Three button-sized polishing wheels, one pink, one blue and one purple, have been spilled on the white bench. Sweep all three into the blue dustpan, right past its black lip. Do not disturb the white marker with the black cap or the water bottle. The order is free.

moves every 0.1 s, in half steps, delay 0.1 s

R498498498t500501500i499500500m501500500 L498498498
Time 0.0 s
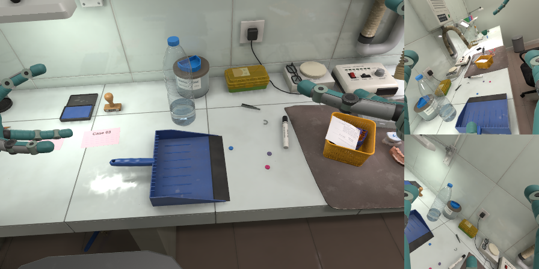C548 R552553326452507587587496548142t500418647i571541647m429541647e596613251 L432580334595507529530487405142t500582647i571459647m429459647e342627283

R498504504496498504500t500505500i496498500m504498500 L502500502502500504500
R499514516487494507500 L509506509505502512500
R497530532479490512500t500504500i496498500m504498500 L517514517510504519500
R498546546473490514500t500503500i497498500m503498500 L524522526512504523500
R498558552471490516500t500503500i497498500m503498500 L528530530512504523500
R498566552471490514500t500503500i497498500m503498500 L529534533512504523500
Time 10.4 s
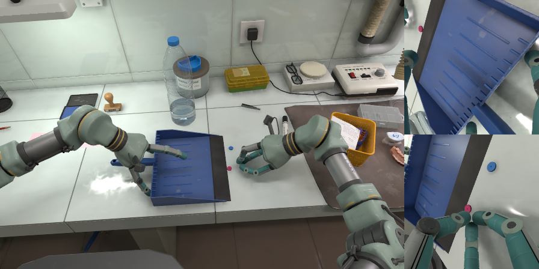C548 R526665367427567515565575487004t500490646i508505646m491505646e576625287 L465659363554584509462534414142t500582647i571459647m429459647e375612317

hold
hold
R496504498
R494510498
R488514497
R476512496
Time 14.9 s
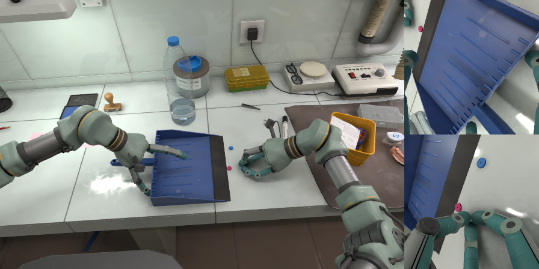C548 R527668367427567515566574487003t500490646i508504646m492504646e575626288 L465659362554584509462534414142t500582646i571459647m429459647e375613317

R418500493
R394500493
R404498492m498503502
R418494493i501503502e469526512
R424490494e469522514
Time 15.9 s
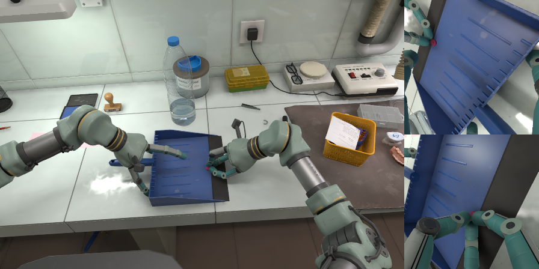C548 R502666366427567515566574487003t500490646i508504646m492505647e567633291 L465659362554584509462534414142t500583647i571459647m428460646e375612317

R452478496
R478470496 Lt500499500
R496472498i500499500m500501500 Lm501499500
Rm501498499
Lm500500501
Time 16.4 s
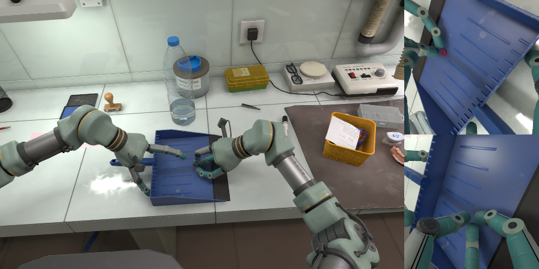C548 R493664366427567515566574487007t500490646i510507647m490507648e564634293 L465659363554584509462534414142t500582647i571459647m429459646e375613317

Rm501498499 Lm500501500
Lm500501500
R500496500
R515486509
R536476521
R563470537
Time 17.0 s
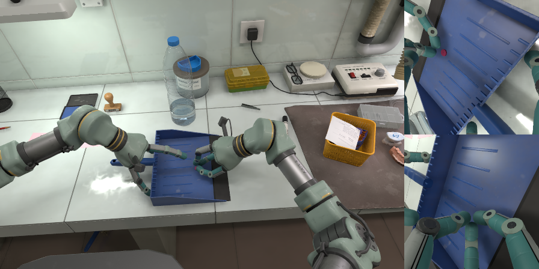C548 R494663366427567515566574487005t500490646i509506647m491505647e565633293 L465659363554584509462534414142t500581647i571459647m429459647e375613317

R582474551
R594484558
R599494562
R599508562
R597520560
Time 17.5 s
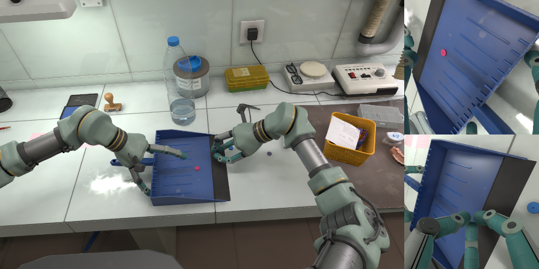C548 R509659376427567515566574487005t500490646i509506647m491505647e567625298 L465659363554584509462534414142t500581647i571459647m429459647e375613317

R586530553
R569532542
R542524526
R521512512
hold
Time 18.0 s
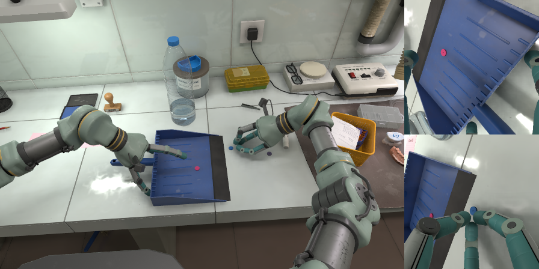C548 R525665386427566514565575487005t500490646i509506647m491505647e563618307 L465659363554584509462534414142t500581647i571459647m429459647e375613317

hold
hold
hold
R496502496
R494508496
R489514493
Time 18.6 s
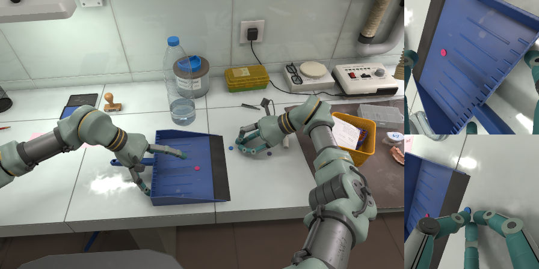C548 R526666387427567515566574487005t500490646i509506647m491505647e563618308 L465659363554584509462534414142t500581647i571459647m429459647e375613317

R478514494
R440510493e476528498
R402504492
R396500492
R412496491i500501500
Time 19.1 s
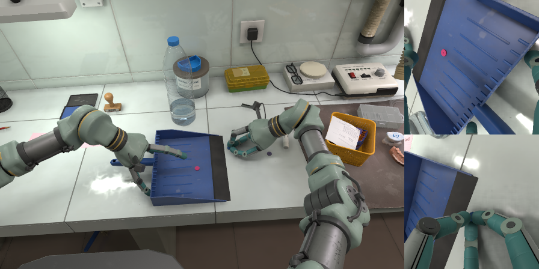C548 R518668386427567515566574487003t500490646i509504646m492504646e561621307 L465659362554584509462534414142t500581647i571459647m429459647e375613317

R422492492i499501500m500502500
R416492491i496500499
R426492494m500501501 Lm504497501
R436496493 Lm505497501
R430500492i499502501m498502502
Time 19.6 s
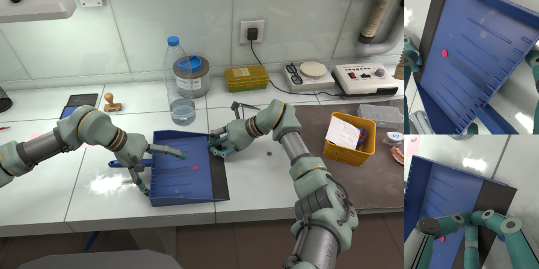C548 R503667385427567515566574487002t500490646i508503646m493504645e557626306 L465659363554584509462533414142t500582646i571459647m427460646e375612317

R422500492i500503501m497503502
R438484495m499501500 Lm504499501
R466470495 Lm504499502
R492468497
Ri501499500 L498496498500500500500m502500501
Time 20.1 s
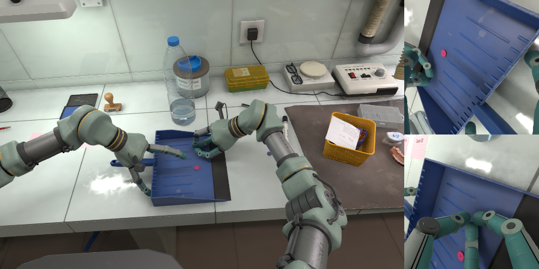C548 R492665385427567515566574487004t500490646i508506647m491505647e553628307 L465659363554584509462534414142t500582647i571459647m430457647e375613317

Lm501501501
L498498498
Lm499501500
Lm498501499
R510490499
R532480499e508490503
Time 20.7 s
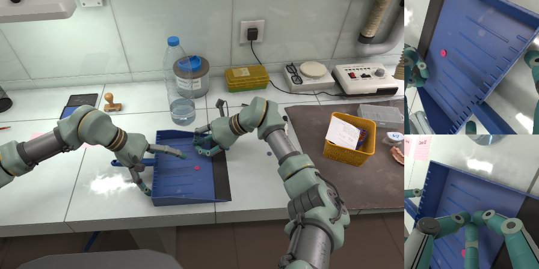C548 R493663385427567515566574487004t500490646i508505647m491505647e554627307 L465659363554584509462533414142t500581647i571459647m430459647e375612317

R564472501e522478502
R594472504e532470501
R614478503e538462501
R624488504e536460503
R628502504e527460508
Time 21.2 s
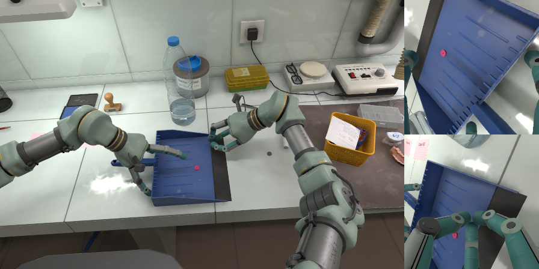C548 R507659386427567515566574487004t500490646i508505647m491505647e559623307 L465659363554584508462533414142t500581647i571459647m429459647e375612317

R628514504e517460515
R616526503e502464522
R600530502e489466531
R570532500
R536528499
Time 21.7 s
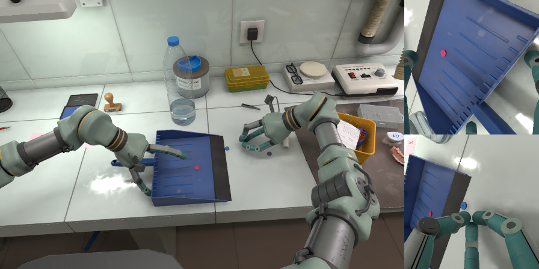C548 R531663387427567515565575487004t500490646i508505647m491505647e563616308 L465659363554584508462533414142t500581647i571459647m429459647e375613317

R510524497
R496520496
R492514495
hold
hold
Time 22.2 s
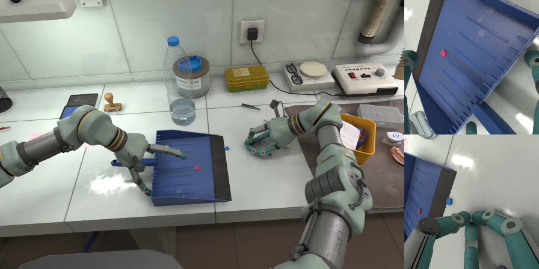C548 R534668387427567515565575487003t500490646i508504646m492504646e561615310 L465659362554584509462533414142t500581647i571459647m429459647e375612317

hold
R462502495
R424502492i500502500
R383502488i501503501
R363500487m498503502
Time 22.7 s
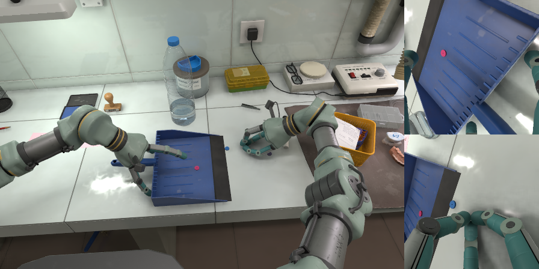C548 R528668387427567515566574487002t500490646i508503646m492503645e561617309 L465659363554584508462533414142t500581647i571459647m429459647e375612317

R379496488
R406494490i501504501m498504502
R424490492i501504502m498504502e476522504
R426488492e473520506
R430492492m497504502e471520506
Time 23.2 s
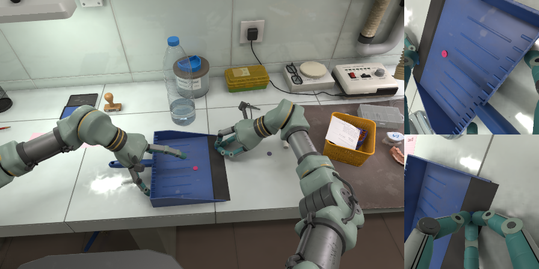C548 R509667386427567515566574487003t500490646i508505646m493504646e559624306 L465659363554584509462533414142t500581647i571459647m428460646e375612317

R438498493e473516508
R430500492i502503501e467518509 Lm503499501
R422500492m496504502
R432486492
R460470495m498502501 Lm504499501
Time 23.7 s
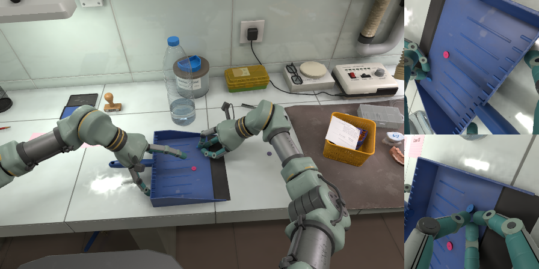C548 R495667385427567515566574487005t500490646i509506647m491506647e554627307 L465659363554584509462533414142t500581647i571459647m428459646e375612317

R484468497i501500500m499501501
Ri499498499m501498499
Rm502498499
Rm502498499 Lm501500500
hold
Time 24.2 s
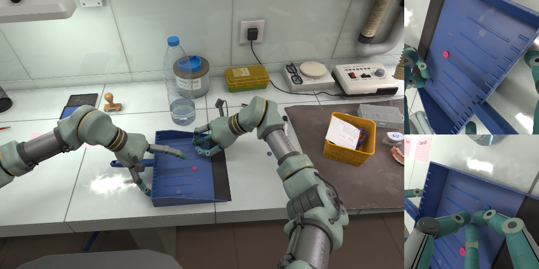C548 R492663385427567515566574487005t500490646i509506646m491506647e553627308 L465659362554584509462533414142t500581647i571459647m430458647e375612317

hold
R525486492500514500500 Lm499500500
R553478486500528500500 Lm498500500
R594472478500540500500
R619474474500544500500e579514422 Lm499501500
R635480471500546500500
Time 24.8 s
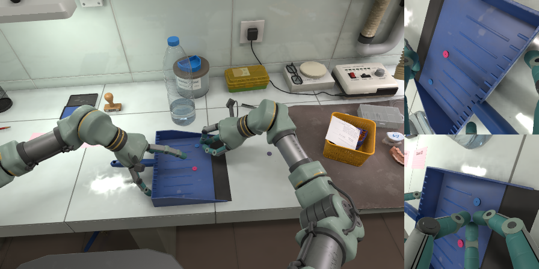C548 R501660383430567525563574478005t500490646i509505646m491505647e559628302 L465659363554584508462533414142t500581647i571459647m429458647e375612317

R641488471500546500500
R643498472500546500500
R643504472500546500500
R641514471500546500500e549504416
R639522471500546500500e539508419
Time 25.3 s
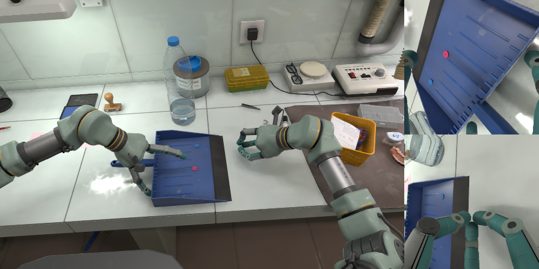C548 R529659379441567545553574459005t500490646i509505646m491505647e575629285 L465659363554584508462533414142t500581647i571459647m429459647e375613317

R622528476500546500500
R598530478500544500500
R561522485500532500500
hold
R510502497502508498500
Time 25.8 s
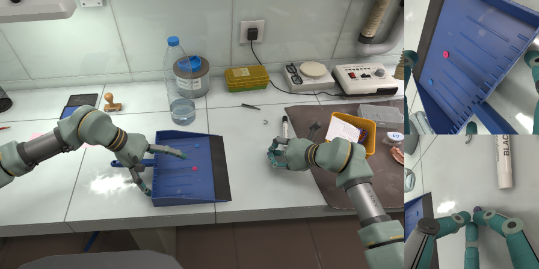C548 R550665375455567559540574446005t500490646i509505646m491505647e581631270 L465659362554584509462533414142t500581647i571459647m429459647e375612317

hold
hold
R498496498500500500500
R498500498
R496506500
R494510502
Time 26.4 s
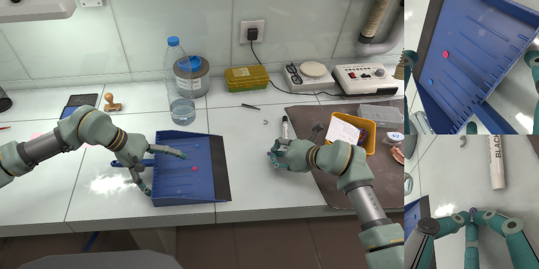C548 R551665375457567561539575446005t500490646i509505646m491505647e581632269 L465659363554584508462533414142t500581647i571459647m429459647e375612317

R491512507
R485508513500496500500
R476506520500492500500
R466500523500480500500
R458498523500468498500
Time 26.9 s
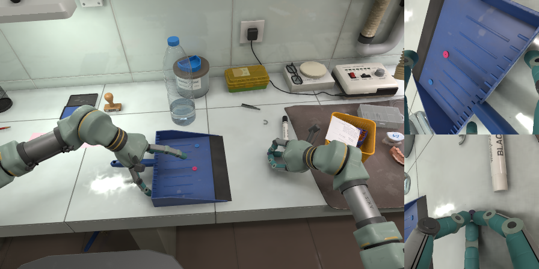C548 R550668377456567560539575446004t500490646i509505646m491505647e579633271 L465659362554584509462533414142t500581647i571459647m429459647e375612317

R452498520500456498500
R447498516500450500500
R441498511500446500500
R437498509500446500500
R427500506500446500500i500501501m498501501
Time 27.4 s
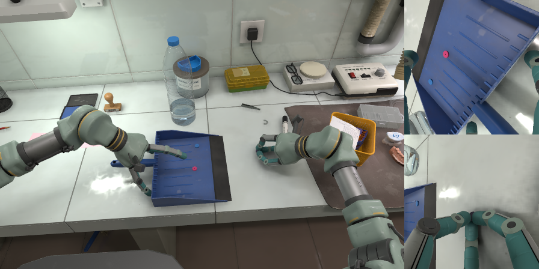C548 R540668381442567546553574459003t500490646i508504646m492504646e576630283 L465659363554584509462533414142t500581647i571459647m429459647e375612317

R413502503500446500500
R394502499500448500500m498502501
R370502497500448500500i501502501
R372500496500458500500e432500567
R396496496500472500500i502503501m498503501e444506546
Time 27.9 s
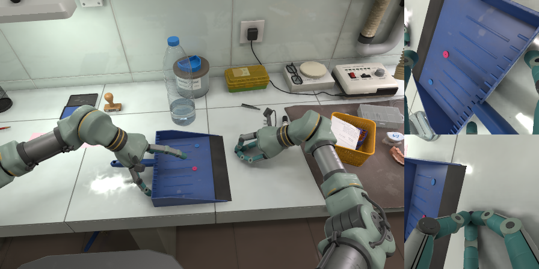C548 R523668381429567523564574480002t500490646i508503646m492503646e568626297 L465659362554584509462533414142t500581647i571459647m429459647e375612317

R420492493
R428488492i501503501m497504502
R432490492i501503502 Lm502499500
R438494493i501503502
R438500495m497503502
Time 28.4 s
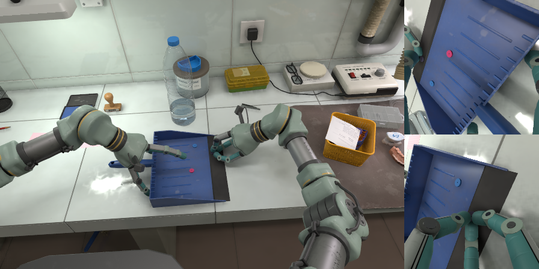C548 R505667380427567513566575488003t500490646i508504646m492505646e560627303 L465659362554584509462533414142t500582647i571459647m427460646e375612317

R426502494 Lt500501500m503498501
R426494492i502504501 Lm504498501
R448476494i501502500m500501500
R474468496 Lt500499500
R492470497i500499500m501499500 Lt500499500
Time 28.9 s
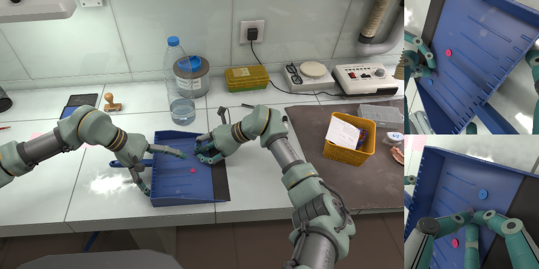C548 R493666380427567513566574488006t500490646i509507647m490507647e556630304 L465659363554584509462533414142t500583647i571459647m429458646e375612317

hold
Ri499498499
R500496498m501499499 Lm501501501
hold
Lm499501500
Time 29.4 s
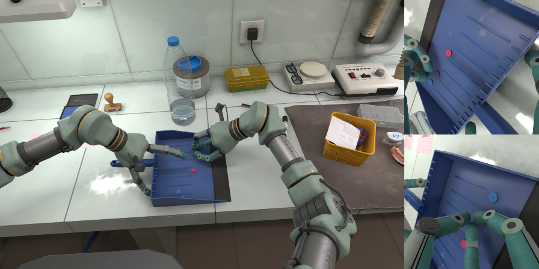C548 R492663380427567514566574488004t500490646i509505647m491505647e556629304 L465659363554584509462533414142t500582647i571459647m430458647e375612317

hold
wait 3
R502476494t500491500i508504500m492504500 L487478493
R509452491t500483500i515509500m485509500 L473458486
R518422477t500476500i521512500m479512500e528478498 L460430471
R525402464t500480500i519511500m481511500e541472489 L455412456
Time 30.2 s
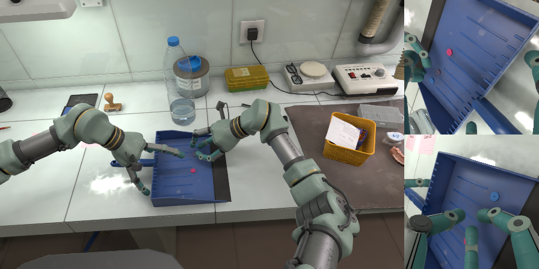C548 R493659379427567514566575488025t500478646i517510646m483510646e558628304 L463656362554584509462533414142t500582647i571459647m429459647e374611317

R532396448e552470480 L459398442
R537396437m494503500e558468475 L463394433
R540400431 L468394429
R540404429 L471396431
R535414439 L473410440
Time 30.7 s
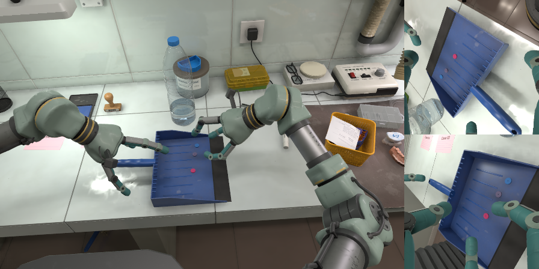C548 R500640369427567514566574488060t500462646i533519646m468519646e568622299 L456637351554583509462534414142t500582647i571459647m429459647e363602315

R528428450 L476426450
R517454467 L485452467
R507474483
L497490494
L498496498
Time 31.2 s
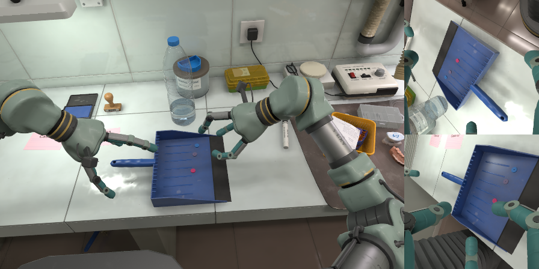C548 R504629361427567514566574488060t500462646i533519646m468519646e576617295 L452626343554584509462534414142t500582647i571459647m429459647e357595314

hold
hold
hold
hold
hold
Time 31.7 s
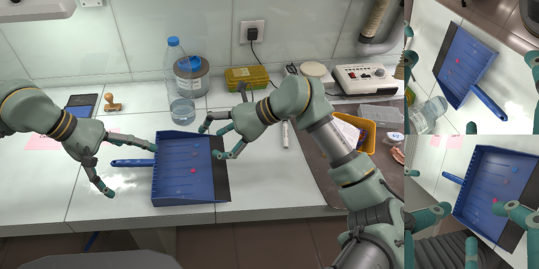C548 R504629361427567514566575488060t500462646i533519646m468519646e576617295 L452626343554584509462533414142t500582647i571459647m429459647e357594314

hold
hold
hold
hold
hold
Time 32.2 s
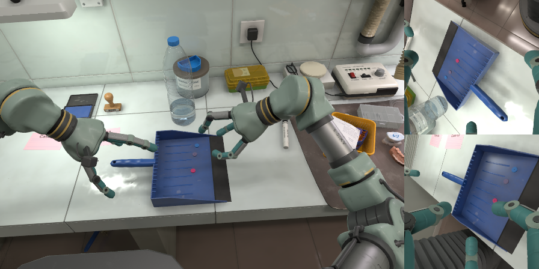C548 R505629361427567514566575488060t500462646i533519646m468519646e576617295 L452626343554584509462533414142t500582647i571459647m429459647e357594314

done
